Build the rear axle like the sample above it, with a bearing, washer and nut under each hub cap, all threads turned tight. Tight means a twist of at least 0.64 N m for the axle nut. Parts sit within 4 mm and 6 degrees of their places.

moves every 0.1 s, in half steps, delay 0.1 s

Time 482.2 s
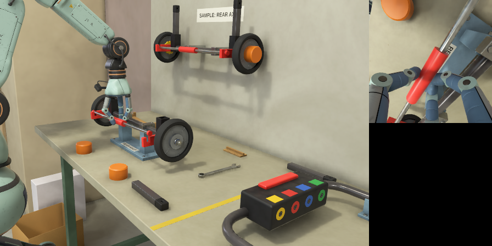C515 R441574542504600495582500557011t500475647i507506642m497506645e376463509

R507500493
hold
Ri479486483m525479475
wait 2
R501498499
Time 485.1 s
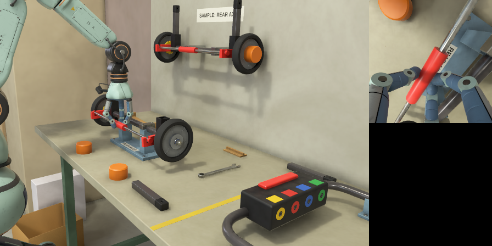C515 R442577542501600499582500557011t500475647i507505642m497505645e378463510

hold
hold
hold
hold
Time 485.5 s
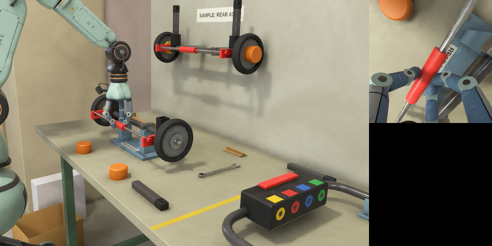C515 R442577542501600499582500557011t500475647i507505642m497505645e378463510

hold
hold
hold
hold
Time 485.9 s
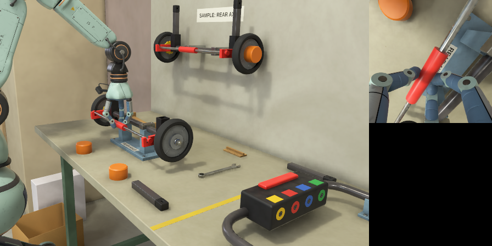C515 R442576542501600499582500557011t500475647i507505642m497505645e378463510

hold
hold
hold
Rm524477475
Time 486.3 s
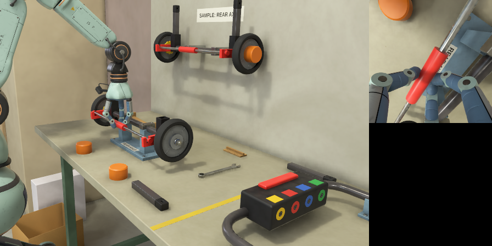C515 R442576542501600499582500557011t500475647i507505642m497505645e378463510

hold
R499498501
R497498506
R496500507
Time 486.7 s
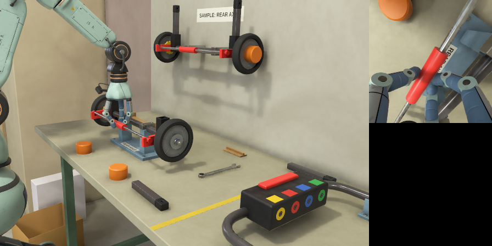C515 R442576542501600499582500557011t500475647i507505642m497505645e378463510

R495500506
hold
hold
hold
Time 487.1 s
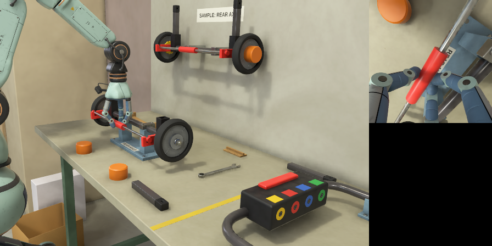C515 R441576543501600498582500557011t500475647i506505642m497505645e378463510

hold
hold
R500500503
R499500504
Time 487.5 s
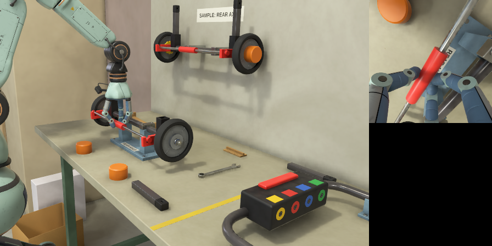C515 R441576543501600499582500557011t500475647i506505642m497505645e378463510

hold
R499498501
hold
hold
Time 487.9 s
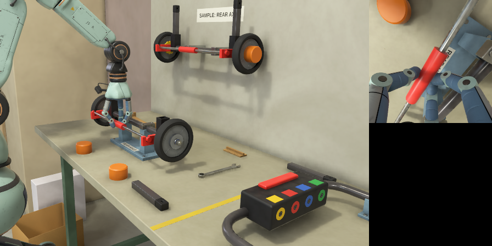C515 R441576543501600498582500557011t500475647i506505642m497505645e378463510

hold
Rm523476475
hold
R500500500
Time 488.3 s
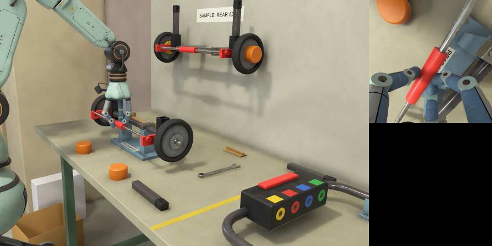C515 R441576543501600499582500557011t500474647i506505642m497505645e378463510

R503500497
R505502494
R505502491
R504502493
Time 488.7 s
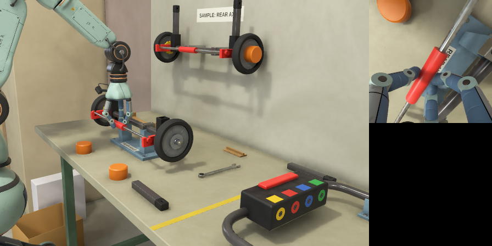C515 R441577543501600499582500557011t500474647i506505642m497505645e378463510

R501506499
R500506500
hold
R500500500
